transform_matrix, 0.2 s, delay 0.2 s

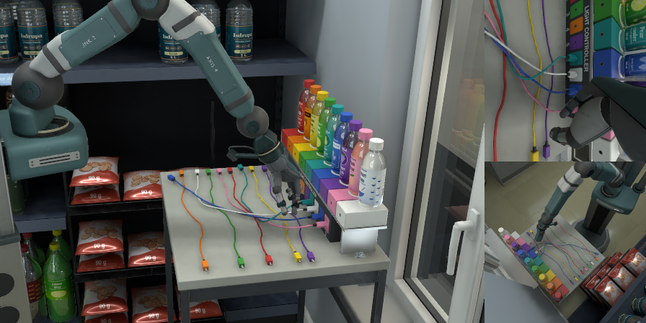R 555 -324 83, -14 -52 -85, 92 24 -30, 11, tips 15 29 124, 15 65 125, 6 44 74. Base. Camera -174 -1384 752, 45 80 -39, 87 -48 1
matrix: -0.357 0.923 -0.142 0.555 0.823 0.239 -0.515 -0.324 -0.442 -0.301 -0.845 0.083; gripper: 0.011; thumb: 0.015 0.029 0.124; index: 0.015 0.065 0.125; middle: 0.006 0.044 0.074
base: 0.000 0.000 0.000

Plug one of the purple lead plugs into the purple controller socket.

matrix: -0.071 0.984 -0.165 0.543 0.913 -0.002 -0.408 -0.361 -0.402 -0.180 -0.898 0.080; index: 0.015 0.065 0.126; middle: 0.006 0.043 0.074
